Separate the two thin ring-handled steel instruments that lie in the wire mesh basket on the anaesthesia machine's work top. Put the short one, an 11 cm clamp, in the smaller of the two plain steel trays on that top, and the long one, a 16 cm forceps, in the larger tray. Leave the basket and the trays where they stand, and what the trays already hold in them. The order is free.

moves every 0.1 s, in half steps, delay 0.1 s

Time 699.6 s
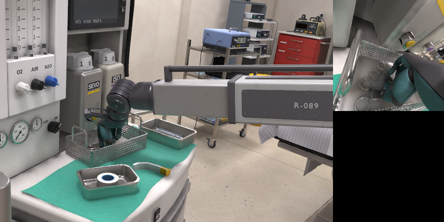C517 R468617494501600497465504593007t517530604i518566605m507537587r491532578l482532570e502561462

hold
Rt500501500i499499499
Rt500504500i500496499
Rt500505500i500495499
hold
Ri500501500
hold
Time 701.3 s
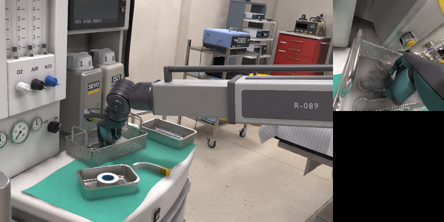C517 R468618494501600497465504593000t517536604i518563604m507535585r492531576l482532568e502561462

Rm500499496r500499496
R500504500m500499496r500499496l501500498
Rr500499496
R500502500m500500498l501500499
hold
Rt501502499m500500499
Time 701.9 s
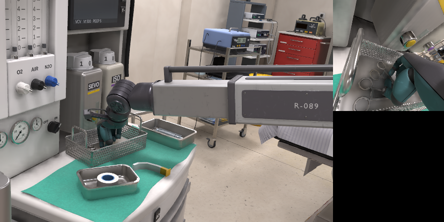C517 R468618494501600497465504593000t517537603i518562604m507534579r492530571l483531564e502562462

Rm500499498r500500498l501500500
Rr500500497l501500499
hold
Rm500500499
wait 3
R497500501
R497496501
R500492500
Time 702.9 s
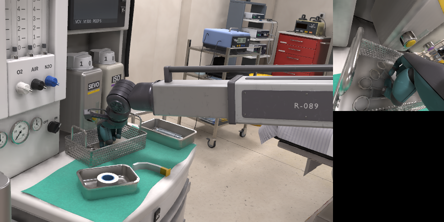C517 R468618494501600497465504593000t518537603i518562604m507533577r492529569l483531562e502562462

R500484500t500502499i500498500m500500499r500500498
R498474499
R501458498500494500500i500498500
R504450495500488500500t499499501m499503511r499502509l499502509
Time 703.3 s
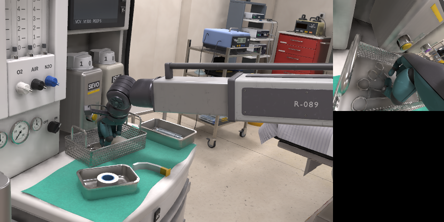C517 R468614494501600497465504593000t518538602i519561604m507533576r492529569l483531562e502559462

R503468497500490500500t499502502i500496500
Ri501496499
Rt500503501i501496499
Rt500498500i499502500
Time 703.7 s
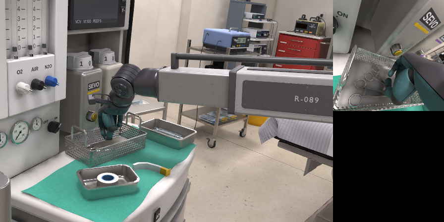C517 R468608494501600497459504591000t517540604i519557604m506536586r491531578l482532570e504553462

R497510501500504500500t500492500i499507502
R497520503500508500500t500490501i498508502
R494524504500510500500i499506501
R494522504500510500500t500497500
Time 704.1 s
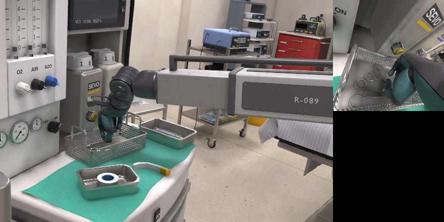C517 R468610494501600497463504593002t517533605i518563605m506536587r491532578l482532570e503556462

R495518502500508500500
R497516503500508500500t500500499
R497510501
hold
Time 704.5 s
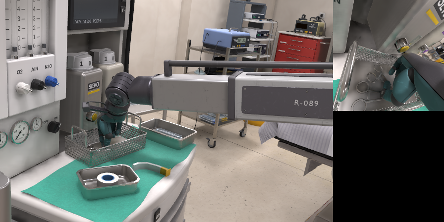C517 R467614495501600497468504595004t517531604i518564605m506536587r491532578l482532570e501558462

hold
R500502500
R498506499501500498500
R498508499
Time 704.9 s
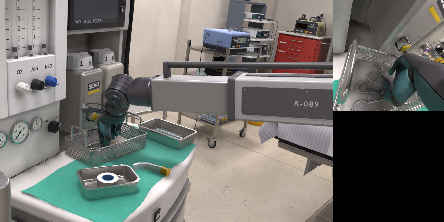C517 R467615495501600497469503595004t517531604i518564605m506536587r491532578l482532570e501559462

R498510499
R498510499
R498510499
R498510499
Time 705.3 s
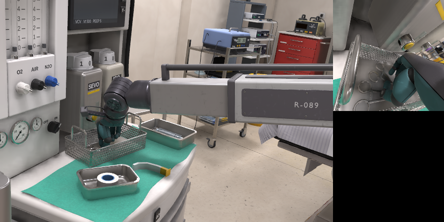C517 R467617495502600497469503595004t517531604i518564605m506536587r491532578l482532570e500560461

R498510499
R498508499
R500500500
hold
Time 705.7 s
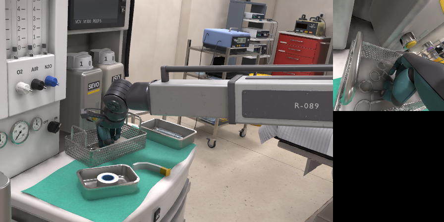C517 R467618494501600497469503595004t517531604i518564604m506536587r491532578l482532570e500561461

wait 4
Rt500503500i500498500
Rt500505500i500496500
hold
Ri501495499
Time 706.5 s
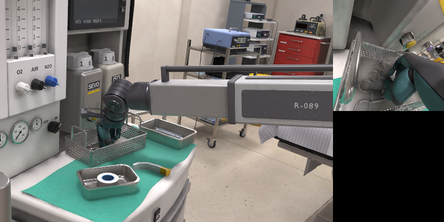C517 R467618495501600497469503595000t517534604i518562605m506536587r491532578l482532570e500561461

Rt500498499i500499499
Rt501500498i501497498m500499497r500499497l501500498
R498502499m501498496r500499496l501499496
Rt500502499i500497499m501498496
R498502499t500503500m500498496r500499496l501499496
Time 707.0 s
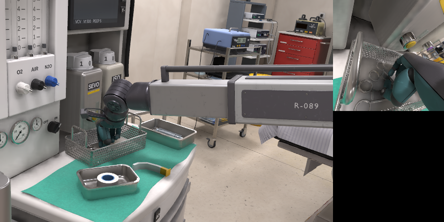C517 R467618494501600497469503595000t518534603i519560603m507535583r491531575l482532567e500562461

Rm500498496r500499496l501499496
Rm500499496r500499496
Rm500499496r500499496l501500498
hold
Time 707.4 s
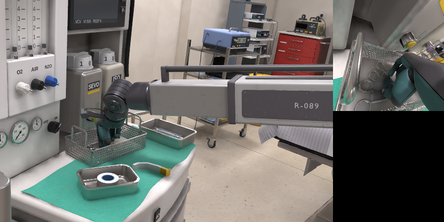C517 R467618494501600497469503595000t518535604i519559603m507533579r492530571l483531563e500561461

Rt500502498m500500497r500500497l501500499
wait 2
R499502502
R499500502
R500496500
R498490499
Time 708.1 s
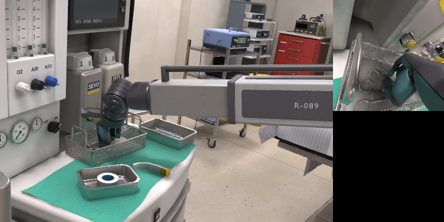C517 R467617495501600497469503595000t518535604i519560604m507533576r492530570l483531561e500561461

R498480499t500502499i501496499r500500498
R500470500502498501500
R503454497502490501500
R507442494500482500500
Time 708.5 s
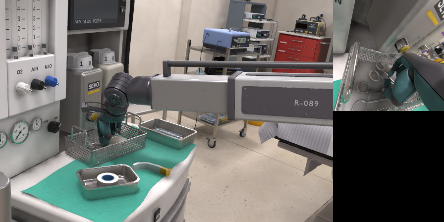C517 R467612494501600498467503594000t518536604i519560605m507533576r492529569l483531561e501558461

R514436482500476500500
R518440466500474500500
R526458439500482500500
R530480417498494499500
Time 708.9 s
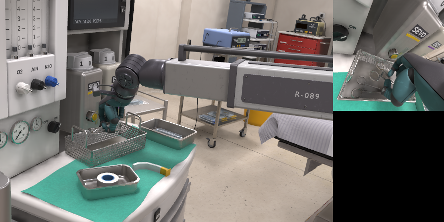C517 R470599489501600498451502587000t518536604i519560605m507533576r492529569l483531561e507547459

R531496405
R528504401498502499500
R523510402
R517514401498504499500
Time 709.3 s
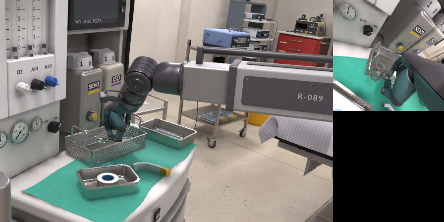C517 R477598468502600498451503587000t518536604i519560605m507533576r492529569l483531561e516545442

R509518405
R502522413497502497500
R496526428497502497500
R496526445498502499500
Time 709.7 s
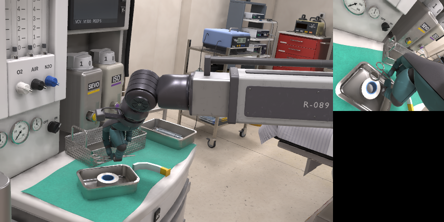C517 R479602448503600497453504588000t518536604i519560605m507533576r492529569l483531561e518547425

R496524466i500496497
R498522484498500499500
R498514495
hold
